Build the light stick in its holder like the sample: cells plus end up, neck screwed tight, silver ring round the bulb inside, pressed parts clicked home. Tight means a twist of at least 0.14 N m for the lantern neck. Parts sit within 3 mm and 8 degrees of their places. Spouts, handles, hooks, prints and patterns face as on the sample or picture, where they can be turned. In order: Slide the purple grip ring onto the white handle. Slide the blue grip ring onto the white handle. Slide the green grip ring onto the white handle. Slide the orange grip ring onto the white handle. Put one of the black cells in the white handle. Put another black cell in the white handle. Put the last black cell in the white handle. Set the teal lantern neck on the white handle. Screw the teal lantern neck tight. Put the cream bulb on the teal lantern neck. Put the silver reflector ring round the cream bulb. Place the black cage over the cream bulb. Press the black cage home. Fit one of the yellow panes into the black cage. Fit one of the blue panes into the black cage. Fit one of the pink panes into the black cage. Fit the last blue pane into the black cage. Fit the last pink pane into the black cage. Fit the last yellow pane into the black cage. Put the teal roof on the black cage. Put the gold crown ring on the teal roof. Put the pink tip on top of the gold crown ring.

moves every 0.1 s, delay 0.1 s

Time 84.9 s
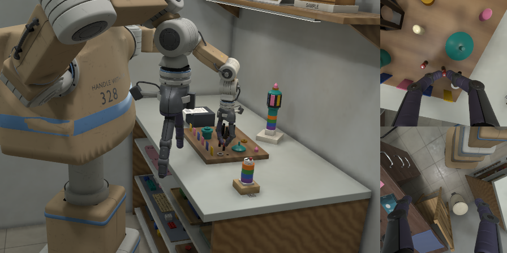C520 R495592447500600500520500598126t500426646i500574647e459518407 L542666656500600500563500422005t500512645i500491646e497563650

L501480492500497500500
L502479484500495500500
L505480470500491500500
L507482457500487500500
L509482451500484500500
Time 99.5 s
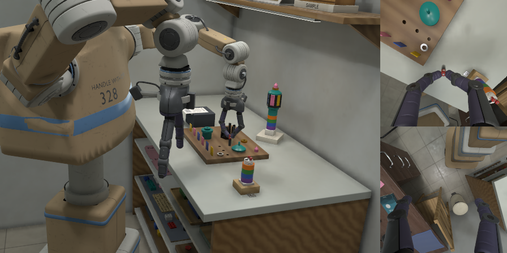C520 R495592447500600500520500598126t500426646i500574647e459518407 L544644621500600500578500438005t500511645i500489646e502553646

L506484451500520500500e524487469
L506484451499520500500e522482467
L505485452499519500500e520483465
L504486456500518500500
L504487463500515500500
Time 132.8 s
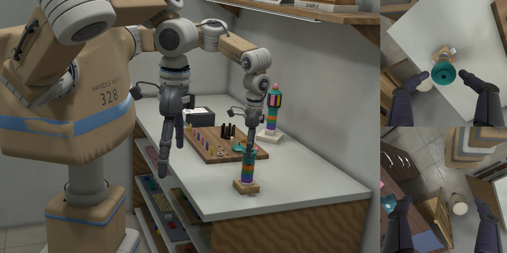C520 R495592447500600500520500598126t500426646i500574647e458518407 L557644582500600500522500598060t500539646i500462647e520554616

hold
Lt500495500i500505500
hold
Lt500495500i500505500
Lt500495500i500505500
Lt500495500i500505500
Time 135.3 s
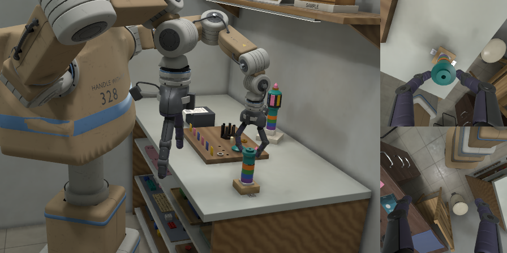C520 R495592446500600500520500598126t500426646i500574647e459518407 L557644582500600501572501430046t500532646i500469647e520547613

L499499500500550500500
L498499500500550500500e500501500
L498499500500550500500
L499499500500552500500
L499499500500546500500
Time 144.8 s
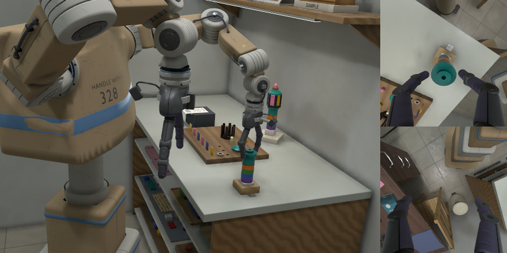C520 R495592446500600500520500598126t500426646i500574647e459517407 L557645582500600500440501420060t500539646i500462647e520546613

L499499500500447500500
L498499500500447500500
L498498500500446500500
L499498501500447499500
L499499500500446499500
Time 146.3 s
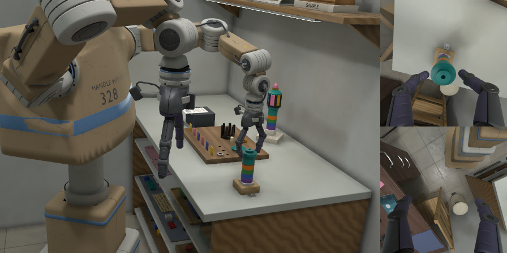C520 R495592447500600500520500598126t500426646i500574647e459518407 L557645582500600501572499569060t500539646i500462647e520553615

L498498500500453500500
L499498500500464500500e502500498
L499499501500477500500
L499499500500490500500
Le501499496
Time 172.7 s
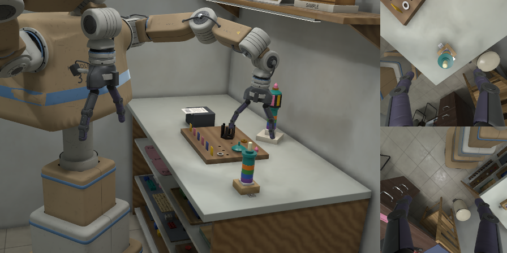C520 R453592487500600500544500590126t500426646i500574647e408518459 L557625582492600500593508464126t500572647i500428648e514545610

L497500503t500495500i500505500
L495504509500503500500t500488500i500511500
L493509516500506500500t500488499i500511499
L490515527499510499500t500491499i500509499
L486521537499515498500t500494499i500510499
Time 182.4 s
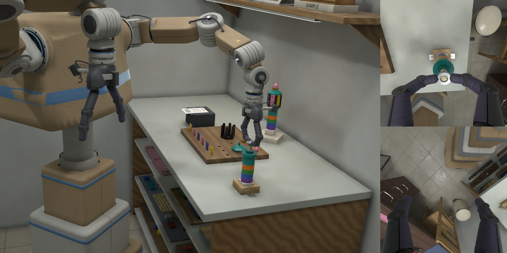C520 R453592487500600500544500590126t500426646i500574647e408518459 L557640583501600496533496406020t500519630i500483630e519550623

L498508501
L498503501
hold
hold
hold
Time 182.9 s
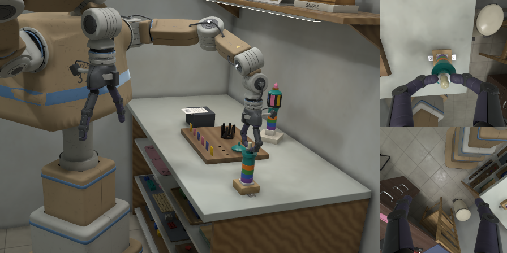C520 R453592487500600500544500590126t500426646i500574647e408518459 L557644583502600496533496406020t500519630i500483630e519553622

Lt500497499i500505498
Lt500500499i500501500
Lt500502500i500498500
Lt500504500i500496500
Lt500505500i500493500
hold
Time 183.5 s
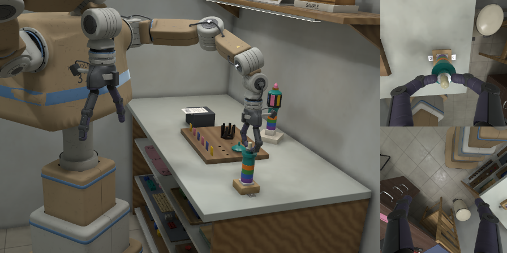C520 R453592487500600500544500590126t500426646i500574647e408518459 L557644583502600496533495406024t500522630i500481630e519553622

Lt500502500
Li500499500
L499498501
Lt500499500
L498494501
L498488501
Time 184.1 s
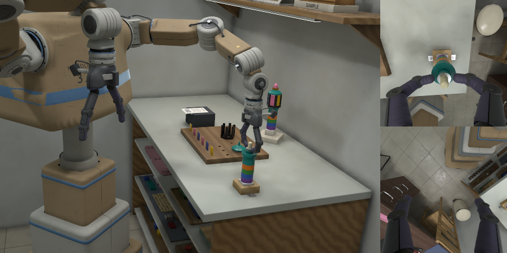C520 R453592487500600500544500590126t500426646i500574647e408518459 L557644583501600496533496406033t500525630i500475631e519553622

L499479501
L499470502
L498470502
L497477501
L498486501
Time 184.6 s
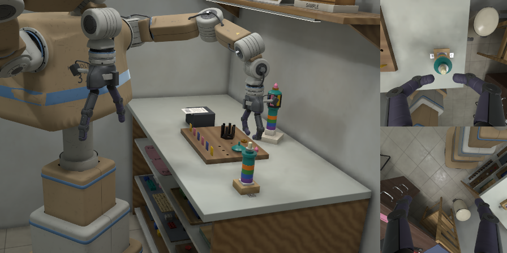C520 R453592487500600500544500590126t500426646i500574647e408518459 L557631583502600496532495406033t500525630i500475631e519546624

hold
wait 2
Lt500502502i500498502
Lt500512511i500488511
Lt500526516i500470516
Lt500540514i500463514
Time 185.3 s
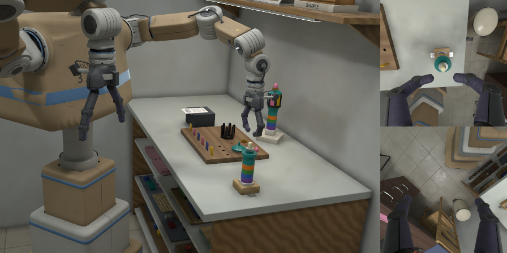C520 R453592487500600500544500590126t500426646i500574647e408518459 L557629583502600496533495406040t500528634i500472634e518544623

Lt500537505i500468506
Li500478500
hold
hold
hold
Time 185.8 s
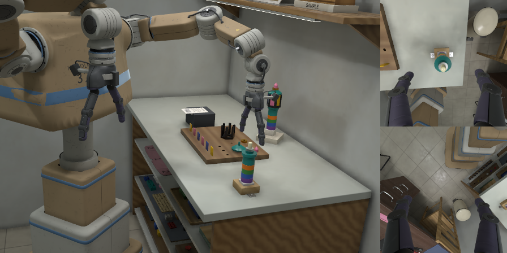C520 R453592487500600500544500590126t500426646i500574647e408518459 L557629583502600496533495406126t500574646i500427647e518544623

L498499508t500488501i500512500
L498499518501501500500t500487500
L497498531t500488500i500511500
L496499542500502500500t500493499i500510499
L495500549500502500500t500495500i500511500
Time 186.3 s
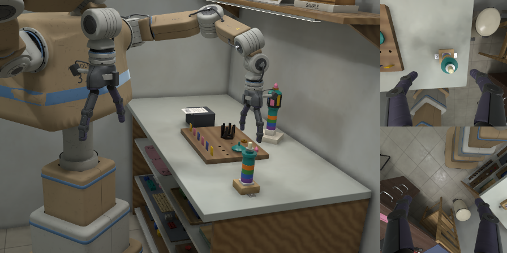C520 R453592487500600500544500590126t500426646i500574647e408518459 L557629590502600497532496405107t500562646i500438647e520543631

L495503553501502501500t500495500i500511500
L496506552501502501500t500494500i500512500
L496509550t500493500i500511500
L495511550501501500500t500492500i500504500
L495511550501502500500t500492500i500505500
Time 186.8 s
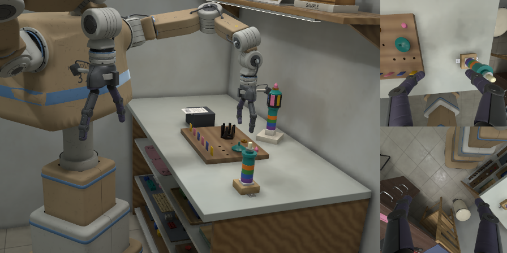C520 R453592487500600500544500590126t500426646i500574647e408518459 L555632617501600497528497404081t500552646i500455647e519543656

L496511551t500492500
L496512551501501500500t500503500
L495512550501502500500t500499500i500509499
L495511550t500501500i500499500
L496511550501501500500t500494500i500505500
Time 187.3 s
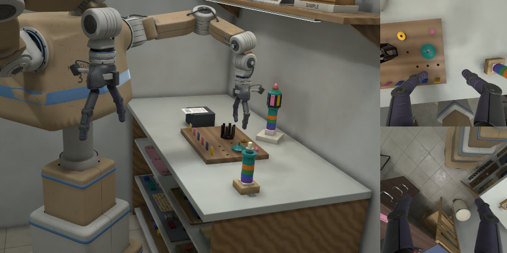C520 R453592487500600500544500590126t500426646i500574647e408518459 L554639645501600498525498403069t500547646i500461647e513548675

L496511548501502500500i500497500e489515519
L495512550
L495511549501501500500
L496511549501501500500
L496510548501502500500
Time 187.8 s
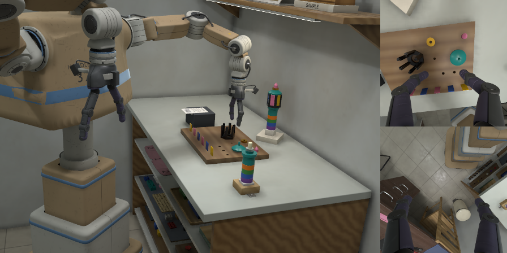C520 R453592487500600500545500590126t500426646i500574647e408518458 L553647672500600499523499403064t500541646i500460647e506554687

L496509542
L497507534501501499500
L498504525
L498502516e501508500
L498500507501500500500
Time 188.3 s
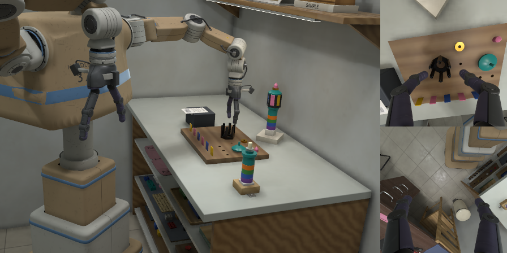C520 R453592487500600500544500590126t500426646i500574647e408518458 L553652694500600499520499402064t500541646i500460646e503557690

hold
hold
hold
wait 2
L498498497
hold
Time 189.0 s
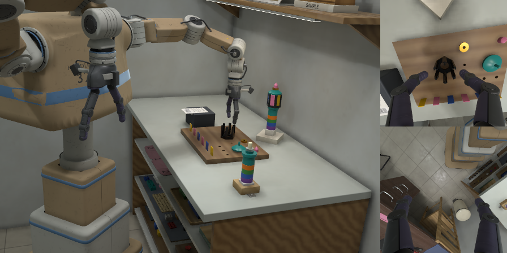C520 R453592487500600500544500590126t500426646i500574647e408518459 L552653696500600500520500402064t500541646i500460646e503559690

hold
hold
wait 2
L499503499
L499509498
L499512498
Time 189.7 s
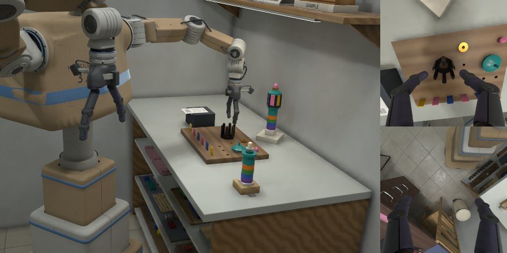C520 R453592487500600500544500590126t500426646i500574647e408518459 L552653695500600500520500402064t500541646i500460646e504559690

L499513499
L499511499
L499509499
L498505499
hold
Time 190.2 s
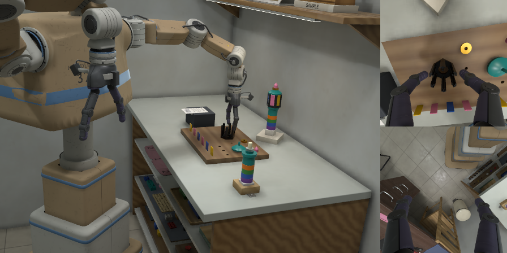C520 R453592487500600500544500590126t500426646i500574647e408518459 L553661695500600500521500402064t500541646i500460646e505563688

hold
L499497500
hold
Lt500495500i500505500
hold
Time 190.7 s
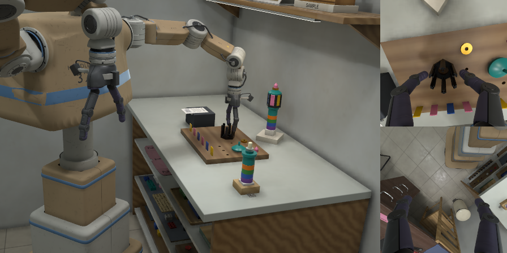C520 R453592487500600500544500590126t500426646i500574647e408518459 L553661695500600500520500402064t500541646i500460646e505563688

Lt500495500i500505500
Lt500495500i500505500
Lt500495500i500505500
Lt500497499
Lt500491498i500514497
Lt500484496i500524494
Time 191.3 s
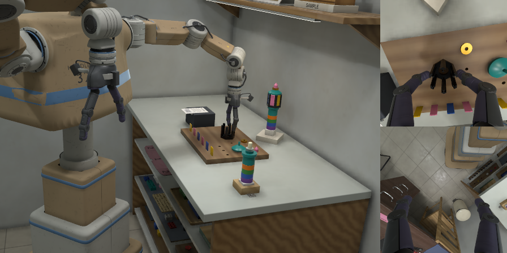C520 R453592487500600500544500590126t500426646i500574647e408518459 L553661695500600500520500402052t500534646i500465647e505563688

Lt500482495i500527492
L498493499t500480495i500528492
L498486497t500481495
L498482489
L496480478500499500500
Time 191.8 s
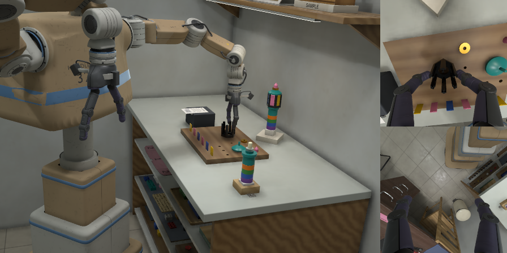C520 R453592487500600500544500590126t500426646i500574647e408518459 L552658694500600500520500402050t500533646i500466646e505561688

L495480465500498500500
L494481455500498500500
L494483451500498500500
L494483450500498501500
L494483451499497501500
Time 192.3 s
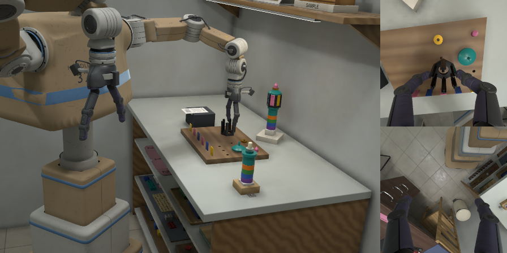C520 R453592487500600500544500590126t500426646i500574647e408518459 L550649675501600500523500403050t500533646i500467646e503557690

L493483451e512490485
L493483452500498500500
L494483452500497500500
L493483451e517486472
L493483451499498501500e517485469
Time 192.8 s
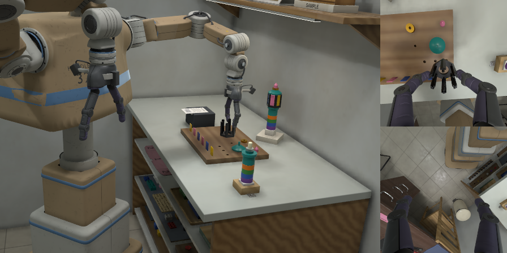C520 R453592487500600500544500590126t500426646i500574647e408518459 L547640646501600500528500404050t500533646i500467646e510553681

L494483451499497501500e515482468
L494483451500497500500
L493483452500497500500e512484463
L493483451e510483460
L494483452500498500500
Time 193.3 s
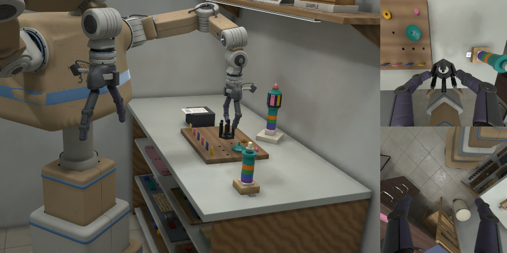C520 R453592487500600500544500590126t500426646i500574647e408518459 L543632619500600500533500405050t500533646i500467646e517543664

L494483452500497500500
L494484452499497500500e502486457
L494484452499498500500e499485455
L494482452500498500500
L494483454500498500500
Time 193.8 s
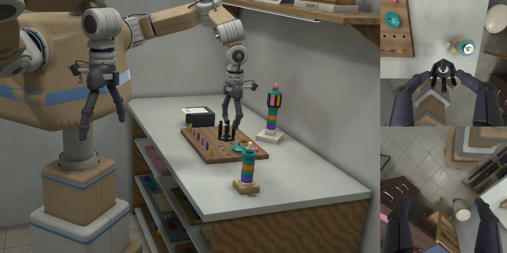C520 R453592487500600500545500590126t500426646i500574647e408518459 L540623593500600501537500407050t500533646i500467646e518535641

L494486460499498500500
L495489468499498500500e491492467
L496491477
L498493486
L499497494
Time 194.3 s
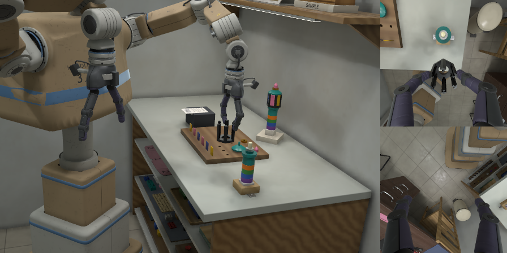C520 R453592487500600500544500590126t500426646i500574647e408518459 L537617574500600500540500408050t500533646i500467646e514531622

L499499499
hold
hold
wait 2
L499499503
L500499504
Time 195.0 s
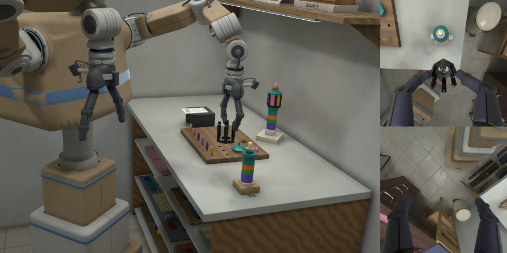C520 R453592487500600500544500590126t500426646i500574647e408518459 L537617573500600500540500408050t500533646i500467646e514531620

hold
hold
hold
B502497504
B508489515
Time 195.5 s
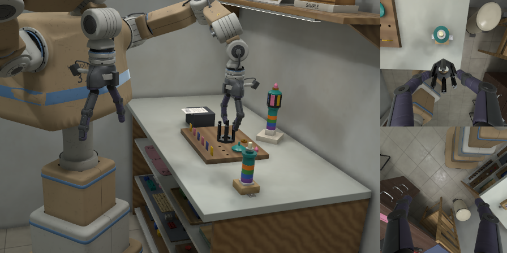C520 R453592487500600500544500590126t500426646i500574647e408518459 L538617573500600500540500408050t500533646i500467646e514531620

B516479530
B524469544
B531462554
B536456562
B539453568
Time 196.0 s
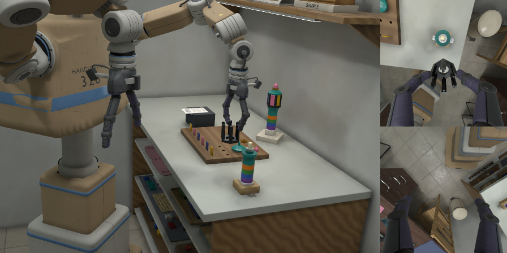C520 R468592477500600500533500594126t500426646i500574647e427518443 L541617573500600500551500414050t500533646i500467646e512532616

B539452569
B538454567
B534458560
B528466549
B521474538
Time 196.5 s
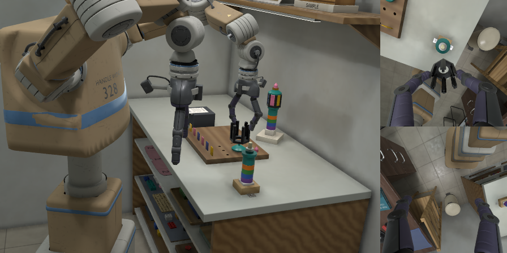C520 R499593463500600500511500599126t500426646i500574647e470518420 L548617574500600500569500428050t500533646i500467646e509531610

B513483524
B505493510
hold
hold
hold
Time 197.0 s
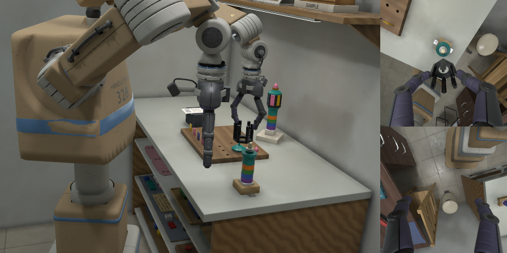C520 R512592461500600500501500600126t500426646i500574647e484517416 L550617576500600500576500435050t500533646i500467646e508531608

hold
hold
hold
hold
hold
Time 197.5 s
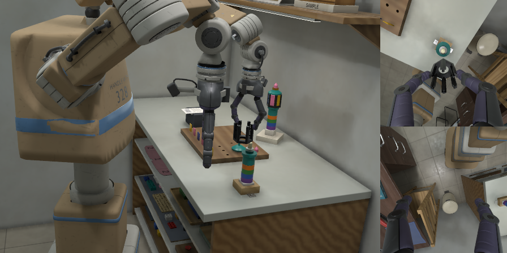C520 R513592461500600500501500600126t500426646i500574647e484518415 L551617576500600500576500435050t500533646i500467646e508531607

hold
hold
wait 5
L502500505
L506501510499500500500
L511503515499500501500
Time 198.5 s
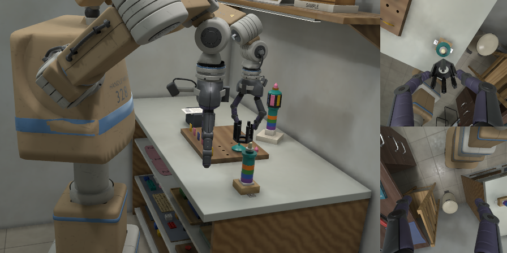C520 R512592461500600500501500600126t500426646i500574647e484518415 L551617576500600500576500435050t500533646i500467646e508532607

L514505518499500501500
L513507517499500501500
L510510515
L505514509499500500500
L500517503
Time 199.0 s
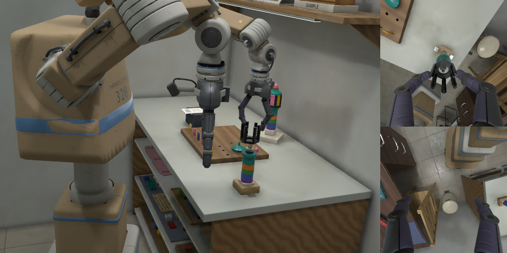C520 R513592461500600500501500600126t500426646i500574647e484518415 L558621584498600498576501435050t500533646i500467646e510536606

L499515501
L498510500
L498504500
hold
hold
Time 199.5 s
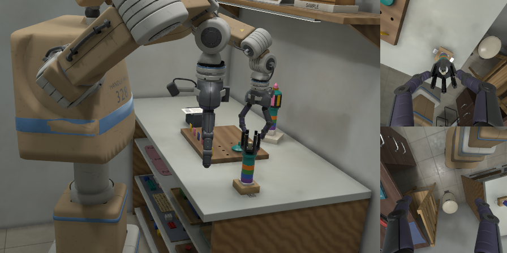C520 R512592461500600500501500600126t500426646i500574647e484518415 L559628585498600498576500435050t500533646i500467646e511540607

hold
hold
L498501501
L498503501
L498505501
L498505501
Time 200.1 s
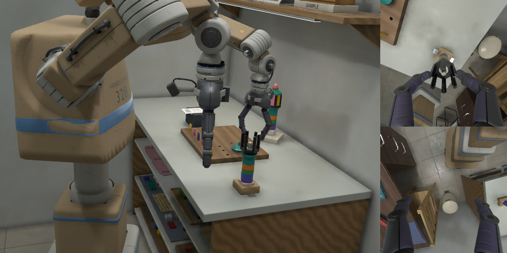C520 R512592461500600500501500600126t500426646i500574647e484518415 L559630585498600497576500435050t500533646i500467646e511541607

hold
hold
L498499500
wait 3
Lt500491498i500515497
Lt500501500i500501500
Lt500502500i500498500
Lt500504500i500496500
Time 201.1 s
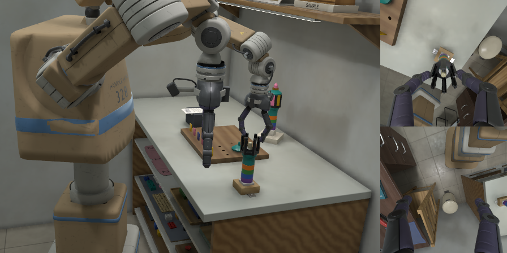C520 R512592461500600500501500600126t500426646i500574647e484518415 L559631585498600498576500435053t500535646i500465646e512542607

Lt500506500i500494500
Lt500506500i500494500
Lt500503500i500497500
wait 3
L498495501
L498490501
